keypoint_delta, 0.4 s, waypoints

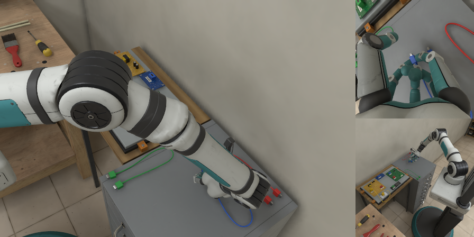R 134 811 516, -26 75 61, 46 65 -60, 55, tips 0 -66 147, 11 -2 145, -9 -15 107, 14 -19 85, -12 -1 145. Base. Camera 853, 5 74 67, 100 -6 0

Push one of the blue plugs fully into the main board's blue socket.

R480426580483533461488517437t500500500i486501492m497498489r498501508l515502491 B500500500
